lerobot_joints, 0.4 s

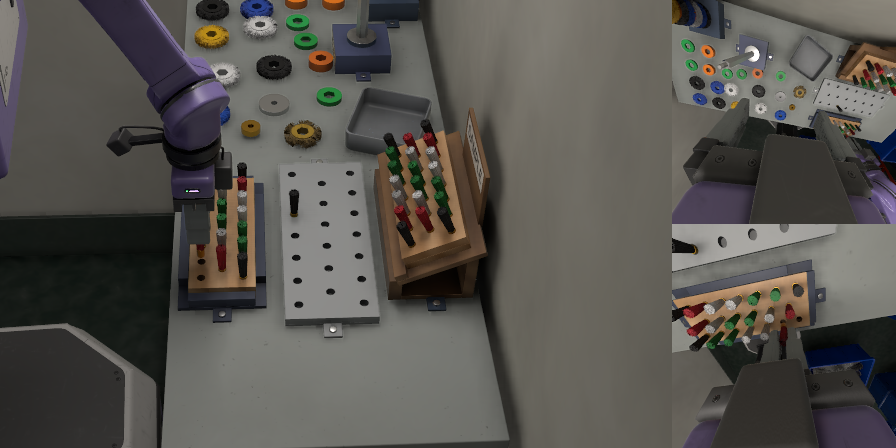R joints 160 4 11 136 -11 -30 36, 355 -201 88, 0 -1 -100, -6 -100 1, 12. L joints 140 2 21 53 19 -107 50, 603 159 338, 0 0 -100, 0 -100 0, 94. Torso joints 688. Base. Camera 377 -1230 1082, 11 71 -69, 99 -12 3
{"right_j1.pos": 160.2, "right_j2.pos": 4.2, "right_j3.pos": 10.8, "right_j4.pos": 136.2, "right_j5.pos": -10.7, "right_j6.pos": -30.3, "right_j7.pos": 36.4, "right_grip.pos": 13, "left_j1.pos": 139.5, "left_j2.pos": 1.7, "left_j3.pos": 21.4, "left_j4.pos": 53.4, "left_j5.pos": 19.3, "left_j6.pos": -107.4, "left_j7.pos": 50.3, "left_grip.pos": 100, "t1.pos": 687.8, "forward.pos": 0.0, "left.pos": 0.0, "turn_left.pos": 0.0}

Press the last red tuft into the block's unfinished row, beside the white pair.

{"right_j1.pos": 155.3, "right_j2.pos": 2.3, "right_j3.pos": 10.3, "right_j4.pos": 135.5, "right_j5.pos": -12.4, "right_j6.pos": -25.2, "right_j7.pos": 35.6, "right_grip.pos": 0, "left_j1.pos": 139.4, "left_j2.pos": 1.7, "left_j3.pos": 21.4, "left_j4.pos": 53.3, "left_j5.pos": 19.3, "left_j6.pos": -107.5, "left_j7.pos": 50.3, "left_grip.pos": 100, "t1.pos": 687.7, "forward.pos": 0.2, "left.pos": 0.0, "turn_left.pos": 0.0}
